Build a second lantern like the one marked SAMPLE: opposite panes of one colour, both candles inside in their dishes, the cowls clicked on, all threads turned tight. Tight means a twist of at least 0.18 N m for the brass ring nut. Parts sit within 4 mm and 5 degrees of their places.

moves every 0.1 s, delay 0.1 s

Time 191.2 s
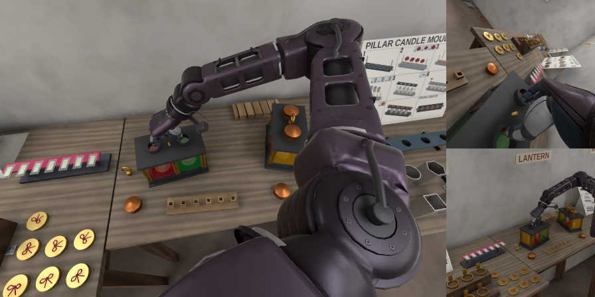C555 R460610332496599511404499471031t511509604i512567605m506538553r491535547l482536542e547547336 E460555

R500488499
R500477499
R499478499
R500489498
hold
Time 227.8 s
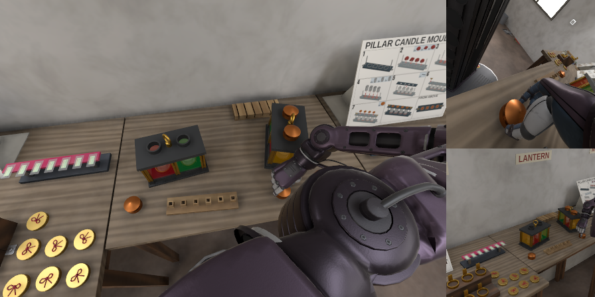C555 R543638308500600501414501450026t513511604i514562605m506537560r492534554l482533548e599555285 E460555

R499493500r500500498l500500498
R498486499t504531492m500500497r500500498
R496472500500501500500t507530492i494471489r500500498l500500498
R493457500t511530492i492471488m500500498r500500498e505495482
R491445501499502500500t512530492m500500498r500500498l500501498
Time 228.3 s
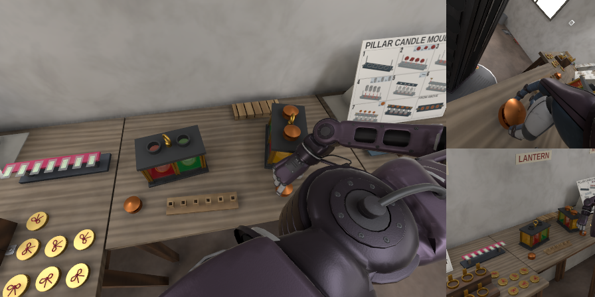C555 R542631309500600501413501450024t508513604i521561605m506537556r492534551l482533546e600553283 E460555

R490439501499502500500t511531492i499471489m500500498r500501498
R490437502500503500500
R490436502500503500500t501531491i504472490m500501498r500501499l500501499
R489435501e499466498
R488437501499502500500t496530492r500501499l500501499e497468504
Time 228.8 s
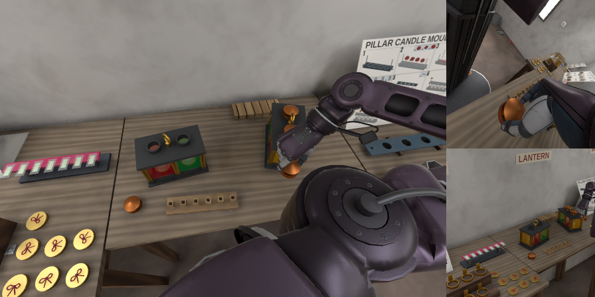C555 R538600310500600501411501454025t521512605i512561605m506538553r492534548l482534544e602548275 E460555

R485437502499502500500
R482438504499503500500t496530492
R475441505499504500500
R466447507499506500500t497530492r499501499
R456455509499510501500
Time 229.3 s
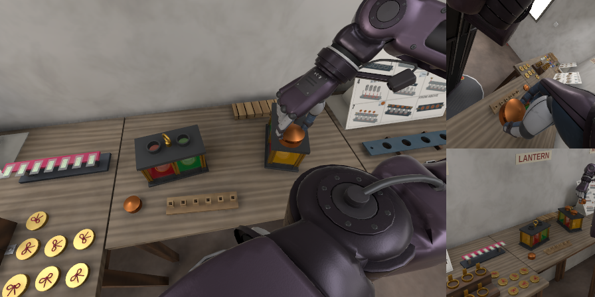C555 R530570311501600501409501459025t517512605i512562605m506538553r492535548l482535543e600539281 E460555

R449464511499514501500
R442475513500517501500
R440484513500518501500
R453492510499514502500
R470497506500508502500
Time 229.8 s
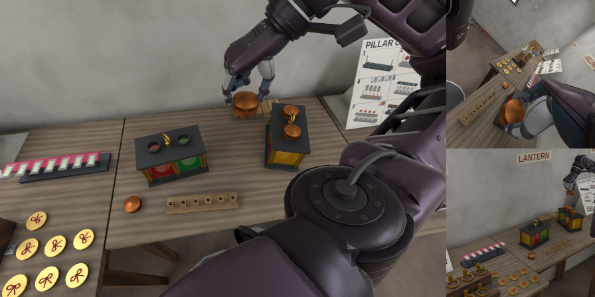C556 R505556317501600500402501482025t514512605i512562605m506538553r491536547l482535543e586542309 E460555

R482499502501505501500e485505514
R486498501501504500500
R485498502500503500500t500530492i505471490
R485500503500503500500
R485500503500504501500
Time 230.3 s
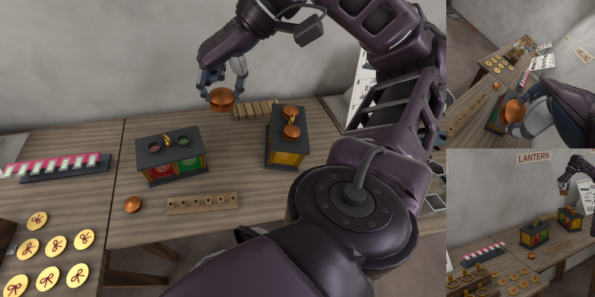C555 R497556319501600500400501490025t513512605i514562605m506538553r491536547l482535543e576546320 E460555

R485500502500504501500
R485499502500504500500
R472502505500508500500
R454505510500514500500
R442512512500517500500t505530492e457486522
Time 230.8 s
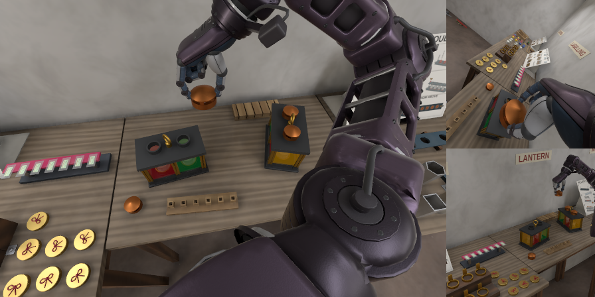C555 R487557321500600500400500501025t511512604i516562605m506538553r491536547l482535543e568546326 E460555

R440519512501518500500e464469514
R447529511501516501500e469477510
R453539510501512501500e467495511
R461549508500508501500
R468555507501506501500t505530492
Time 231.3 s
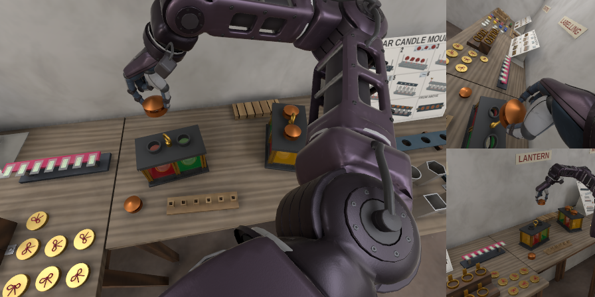C555 R461570327501600500403501525025t512512604i516562605m506538553r491536547l482535543e549539335 E460555

R476560505501505501500
R481562503500504501500
R486557501500504501500
R489547501
R493531500e492514500
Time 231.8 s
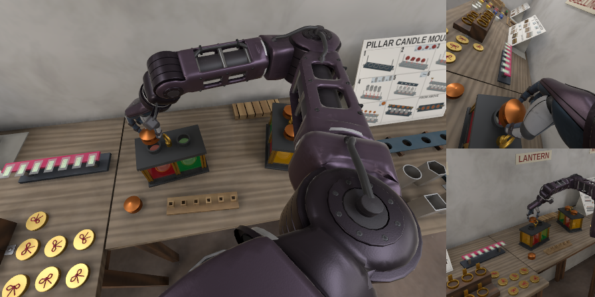C556 R451598330500600500406500533025t513512605i515562605m506538553r491536547l482535543e539550338 E460555

R497514499500501500500
Rt504530491
hold
hold
hold
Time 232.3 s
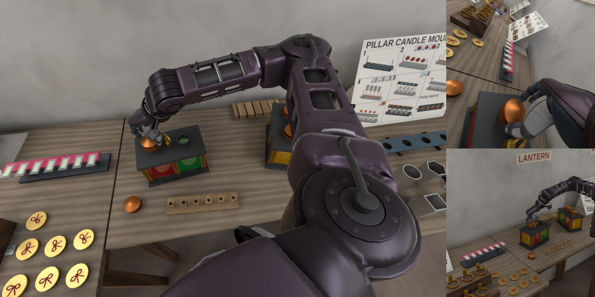C556 R449603330500600500406500534025t514512604i515562605m506538553r491536547l482535543e537554338 E460555

hold
hold
R501500498
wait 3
R499499499501500500500
R499499500504500499500t504530492
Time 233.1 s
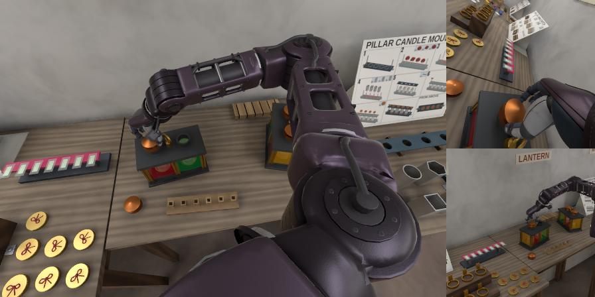C556 R450603330500600500406500534025t515512604i515562605m506538553r491536547l482535543e537554338 E460555

R499500500506500498500
R500502500
R500505499502500499500
R500506499
R500506498
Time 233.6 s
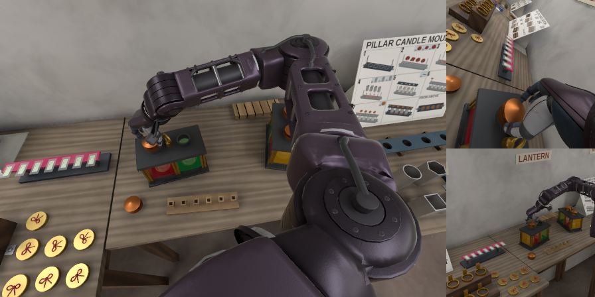C556 R450604330502600506406500534026t517512604i515562605m506538553r491536547l482535543e536554338 E460555

R499505499
R499506499
R500506499
R500506498
R500506498
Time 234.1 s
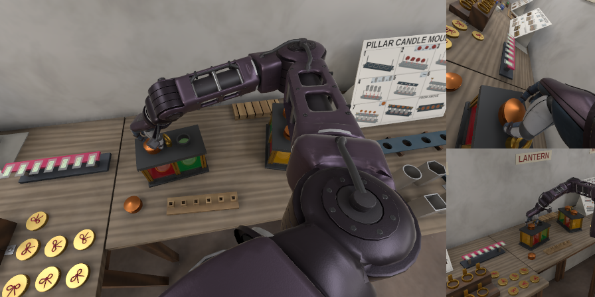C556 R450607330502600506406500534026t517512604i515562605m506538553r491536547l482535543e536556338 E460555

R500508498t501530492
R500510499
R500513499
R499500500t500530492
hold
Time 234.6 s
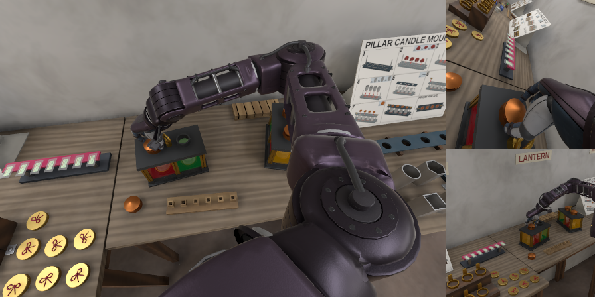C555 R449608331501600507406499534025t515512604i515562605m506538553r491536547l482535543e535557338 E460555

hold
hold
hold
hold
R500498498
R500496498
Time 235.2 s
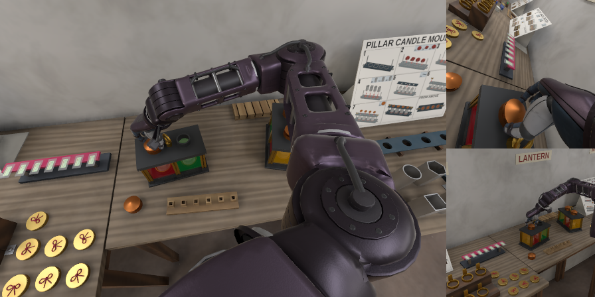C556 R450608331502600506406500534026t515511604i515561605m506538553r491536547l482535543e536557338 E460555

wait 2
R500495498t500524495i501478493
Rt500508499i500492498
R500494499t500499500i500501500
R500492499t500497500i501503500
R500485498t500496499i501504500
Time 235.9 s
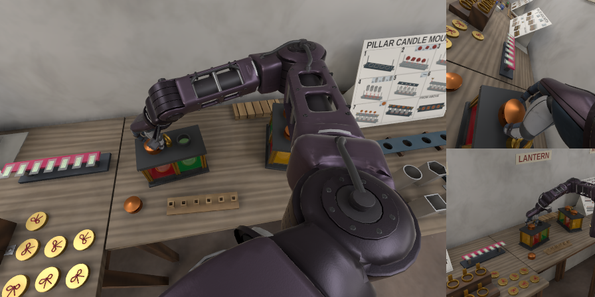C556 R450607330502600506406500534028t515510605i515563605m506538553r491536547l482535543e536556337 E460555

R499483495t499487499i500516500m500499504r500499504l501498502
R491488483499500500500t498490500i498514500m500498506r500499503l500499502
R483497468t498494500m500498506r500498506l500498505
R477513457498500500500m500500505r500500503l500499503
R476526455498500501500t499501500i499500500m500500504r500500503e461518498
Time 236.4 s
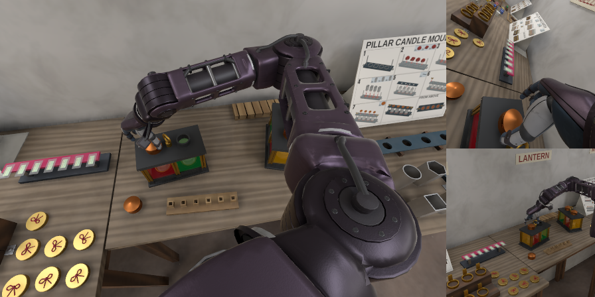C556 R446602325502600505406500534046t514498604i514578606m506536558r491535550l482534545e531554338 E460555

R477535457497500501500r500500502l501500501
R479539460497500501500l501500501
R482544465t500501500r500500502l500500501
R485547470499500501500l500500501
R489543478r500500501l500500502
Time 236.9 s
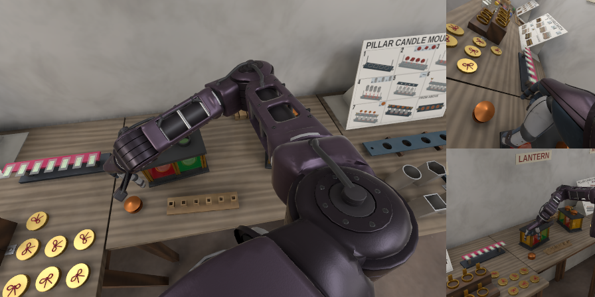C556 R436618305501600501406501534045t513499604i513578606m506536562r491534554l482533548e513567335 E460555

R493535485
R497521492
Re499503499
hold
R499499499
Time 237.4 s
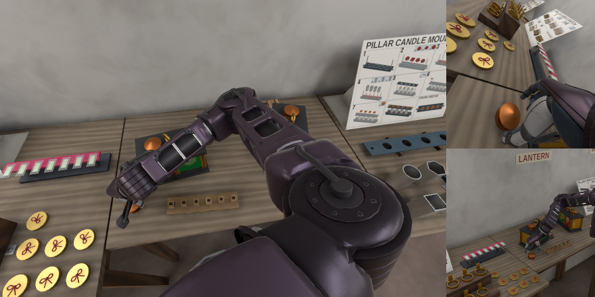C555 R433633298500600501406500534044t513500604i513578606m506536562r491534555l482533550e508578331 E460555

hold
R499502499t500506501i500496500
R499508499
R500513499t500505500i500496500
R500513499i500496500
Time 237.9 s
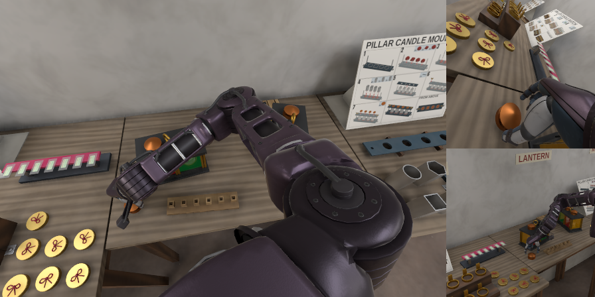C555 R432634298500600501406500534039t513504605i513575606m506536562r491534555l482533550e508578331 E460555

R500509499t500502500i500496500
Rt500503500i500496500
R500502498t500504500i500496500
Ri500495500
Rt500503500
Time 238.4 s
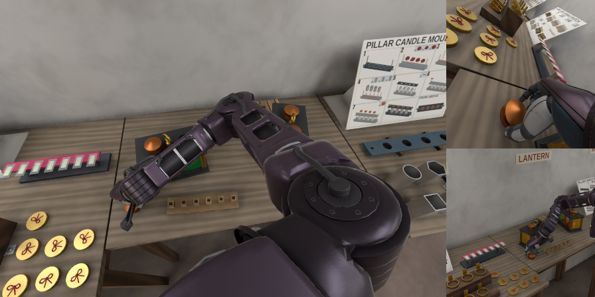C555 R432638298500600501406500534032t513508605i513570606m506536562r491534555l482533550e508581330 E460555

Rt500504500i500495500
Rt500504500i500495500
Rt500501500i500499500
Rt500512499i501488498m500500499r500500499l500500499
Rt501523495i502478494m500500498r500500497l501500498
Rt502530492i503471491m500500497
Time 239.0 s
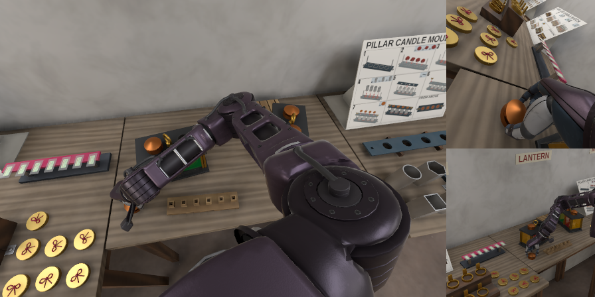C555 R433638298500600501406500534026t513512605i513565605m506536561r491534555l482533550e509581330 E460555

Rm500500497l501501498
R499496499t503531491i505470490m500500497r500500498l501500498
R500491499m500500497r500500498
R502480501t502530491r500500498l500500498
R505468504t503530491m500500497r500500498l500500498
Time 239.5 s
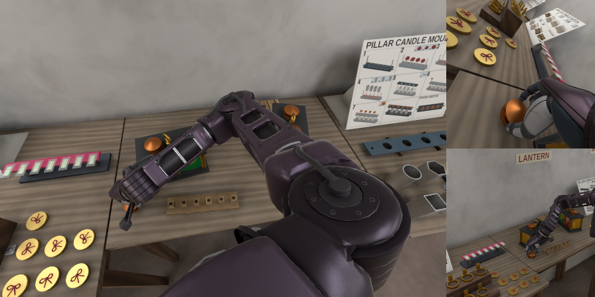C555 R433636298500600501406500534024t512514604i517564605m506536557r492534551l483533547e508580330 E460555

R507456508e508470513
R510450509t507529492m500500498r500501498l500500498e510464514
R510447510e511458514
R511447510e512454512
R512447511t507530491m500501499r500501498l500501499e516447511
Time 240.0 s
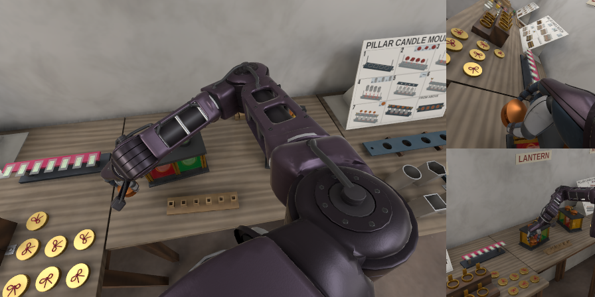C556 R437614303500600501406499534023t512514604i518564606m506536554r492535549l482533544e512566336 E460555

R513448512
R516449515
R520452519e533462501
R524458524
R529466529
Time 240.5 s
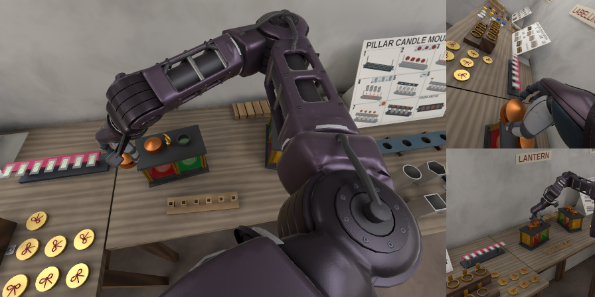C556 R445589311500600501406500534024t514514605i518564605m506537553r492536547l482534543e523545339 E460555

R533477533
R536488536t506530491l500501500
R536502536
R533517534
R527530528
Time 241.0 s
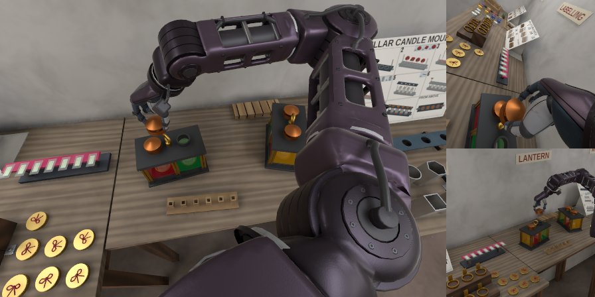C556 R462583328500600500406500534024t517514605i518564605m506537553r492536547l482535543e547542335 E460555

R520542520
R512544512
R506538505500500500500
R502526501
R500513499
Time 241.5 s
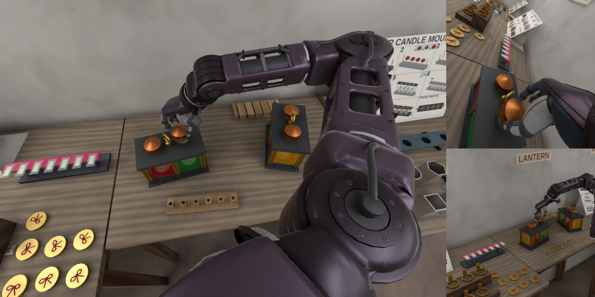C556 R470601336500600500406500534024t518513605i518564605m506537553r492536547l481535543e558550332 E460555

hold
hold
hold
R500499500502500499500
R500499500506500499500
R500501500507500499500
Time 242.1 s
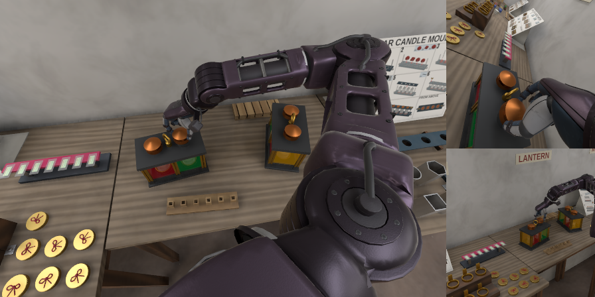C556 R470603336500600501406500534024t518513605i518564605m506537553r492536547l481535543e558551332 E460555

R500503499
R500505499t501530491
R500506499
R500507499
R500506499
